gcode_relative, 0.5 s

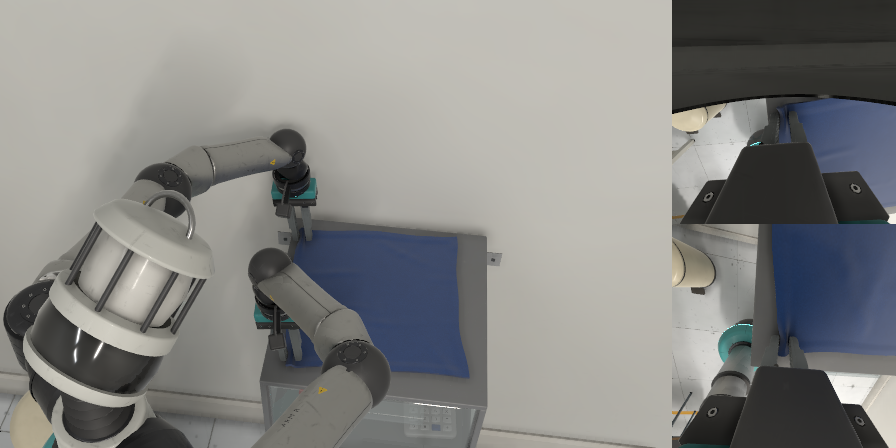R 358 144 894, 7 -7 -100, 75 -65 10, 15. L 539 357 894, 8 -6 -100, 74 -66 10, 14. Camera -63 -511 2070, 42 53 -74, 79 -61 1

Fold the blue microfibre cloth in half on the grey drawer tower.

T1 G91 G1 X6.1 Y-4.8 Z-0.1 A0.3 B0.1 C0.1 S6.6
T2 G91 G1 X5.6 Y-5.7 Z0.2 A0.2 B0.0 C0.1 S6.4
